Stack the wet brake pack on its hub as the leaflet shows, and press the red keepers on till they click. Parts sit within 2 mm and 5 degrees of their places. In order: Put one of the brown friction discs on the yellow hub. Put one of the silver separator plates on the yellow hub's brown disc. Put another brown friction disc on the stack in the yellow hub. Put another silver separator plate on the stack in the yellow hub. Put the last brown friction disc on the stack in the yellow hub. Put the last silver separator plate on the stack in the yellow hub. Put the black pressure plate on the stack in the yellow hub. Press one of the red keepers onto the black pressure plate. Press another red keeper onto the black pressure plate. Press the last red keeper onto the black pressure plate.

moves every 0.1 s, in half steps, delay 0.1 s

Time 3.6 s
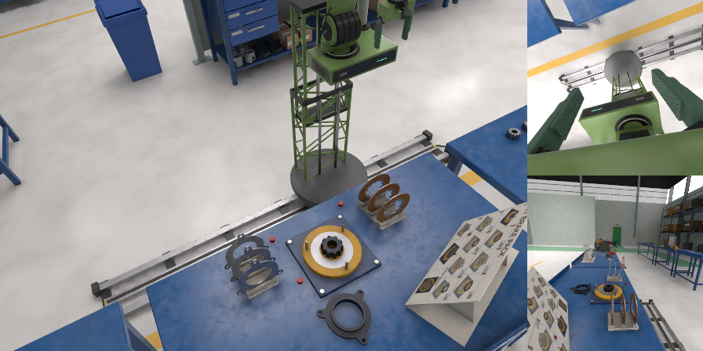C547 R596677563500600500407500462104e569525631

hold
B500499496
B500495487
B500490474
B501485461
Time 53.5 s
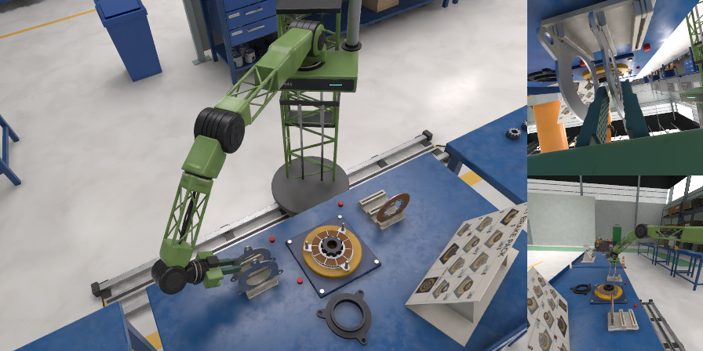C547 R454778406578550538455503589008e448684470

hold
hold
hold
hold
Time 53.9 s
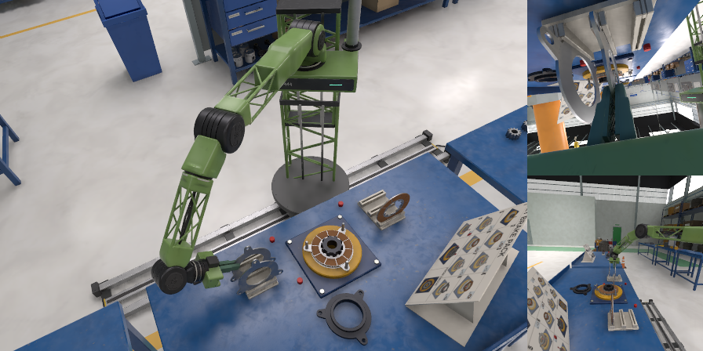C547 R454778406578550537455504589004e448684470

hold
R500482500500500500500
R500462502
R501448506492504500500
R504452511484510501500
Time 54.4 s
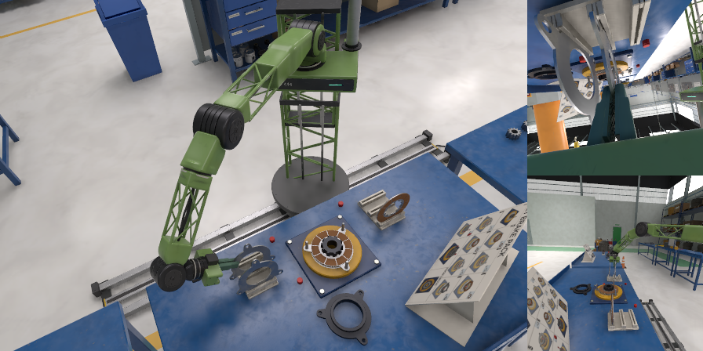C547 R454772407578551535456506590004e448675471

R510454520475514501500
R516454530471514500500
R525454538469514502500
R532456543467516502500
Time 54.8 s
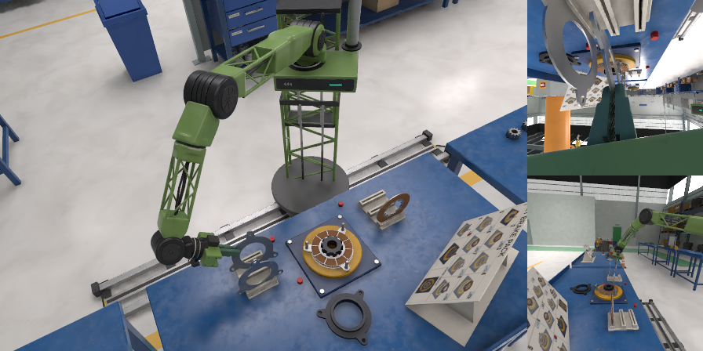C547 R458763413580558515466524591003e447647478

R542458547467518502500
R547464548467516502500
R554470545467516502500
R558476544467516502500
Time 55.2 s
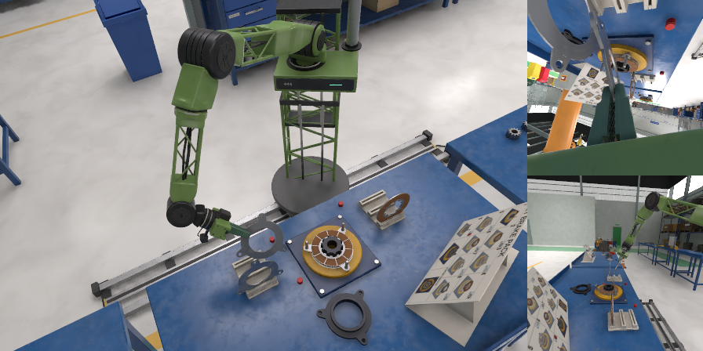C547 R468756422579561489477546586003e450623487

R563480541467516502500
R566486538467516502500
R571496532467516502500
R571500531467516502500
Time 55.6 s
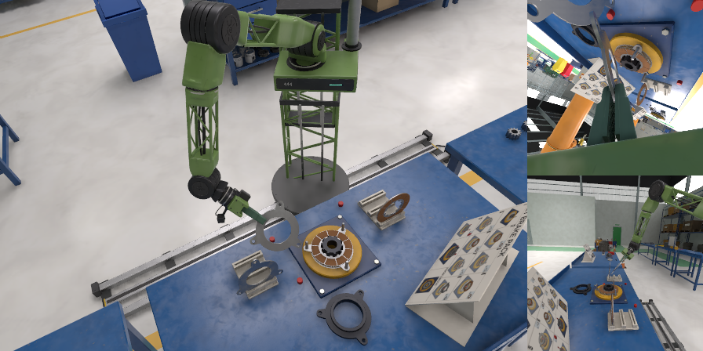C547 R483754430574557464486566574003e456611491

R575506525467516502500
R578512520465516501500
R578520516465516501500
R579526512465516503500
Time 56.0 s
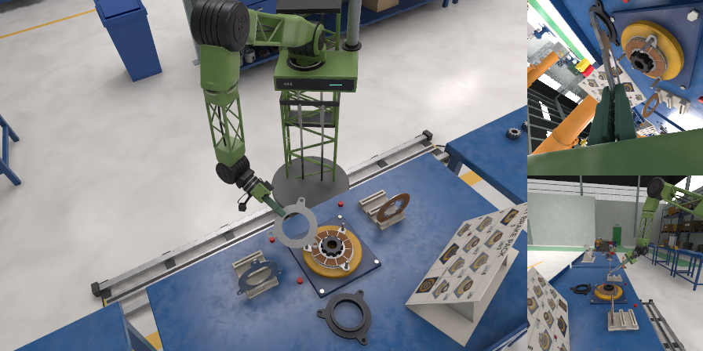C547 R499756434566546441492582556003e463612487

R578532507465516503500
R579538502465516501500
R576544497465516501500
R575546494465516501500
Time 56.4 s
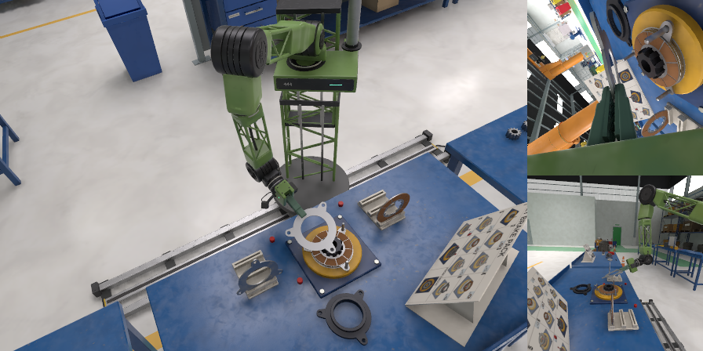C547 R515764435556531423495594534003e476629473

R564548494467516502500
R555550493467516502500
R536542495473512501500
R521530498480508500500
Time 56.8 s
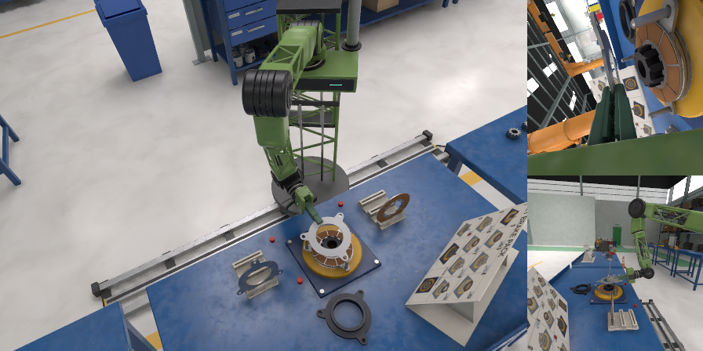C547 R526774434546514412496599514003e491653460

R506512499488504500500
hold
R502500500
hold
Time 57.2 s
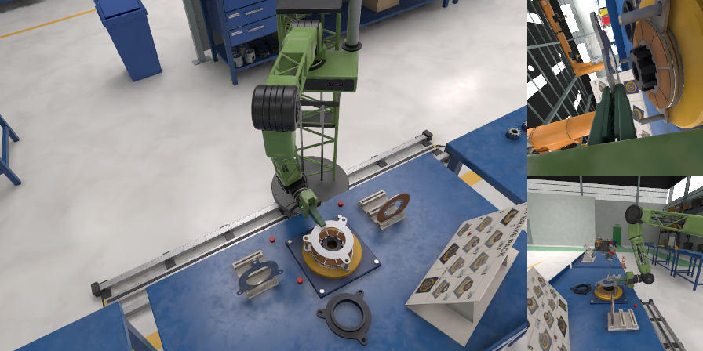C547 R527776434544511411495599509003e493658459

hold
R500498498496500497500
R500500500
R502512500496498499500
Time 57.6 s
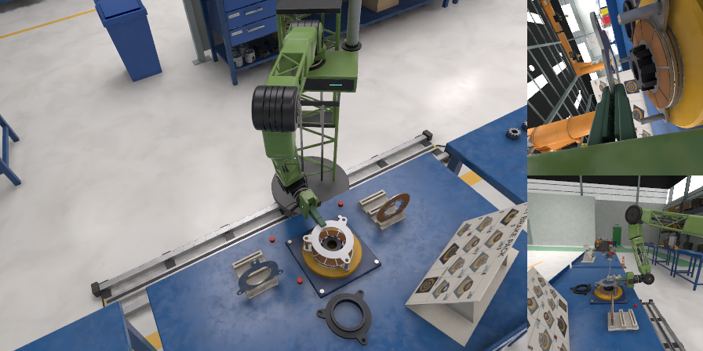C547 R527777434544510411496600509003e493660458

R502518500
R500524500496500499500
R500524500
R500530500
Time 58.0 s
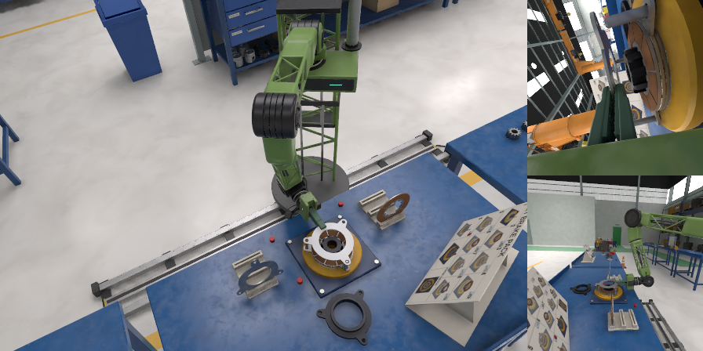C547 R527782434545508411496600507003e493666457

R500524498
R500528498
R500522498
hold
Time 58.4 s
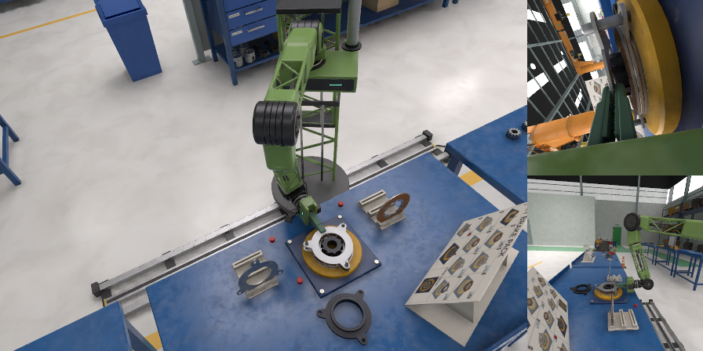C547 R527787434545508411496600507004e493672456

hold
R500498498
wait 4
R501496496
hold
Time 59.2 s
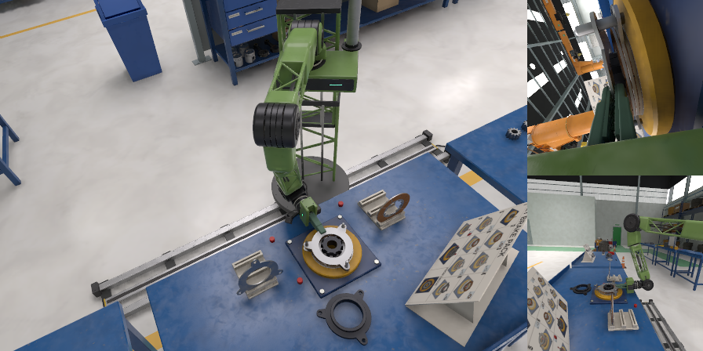C547 R527788434545508411496600507003e493672456

hold
hold
R501498496500500500514
R501498496500500500503
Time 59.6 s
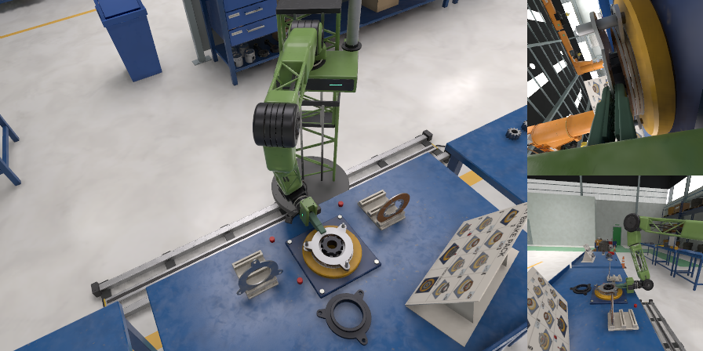C547 R527787434545509411496600508005e493671456

R498498502
R491498516
R486496530
R483496533
